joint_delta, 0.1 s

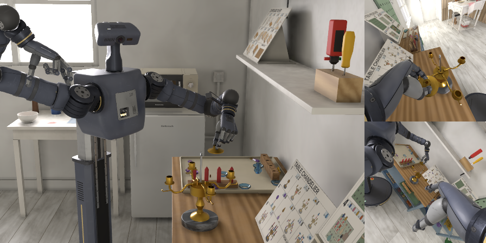R joints 51 124 -17 92 154 -107 -53, 220 -459 607, 0 0 -100, 50 87 0, 96, tips 15 -12 123, 24 106 124, 6 107 125, -10 40 66, -21 39 60. L joints 52 49 -43 110 88 -73 13, 487 132 297, -26 -28 -92, -74 67 0, 9, tips 16 -30 124, 15 -63 125, 7 -45 62, -10 -43 56, -22 -42 51. Torso joints 744. Base. Camera 1294 -1252 829, -56 79 -26, 81 58 1

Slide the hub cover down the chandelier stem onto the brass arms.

R501500499500500500500500t500500500i500500500m500500500r500500500l501500500 L577394472432538430438491t501488496i502512496m500500500r500500500l501501500 B500500500
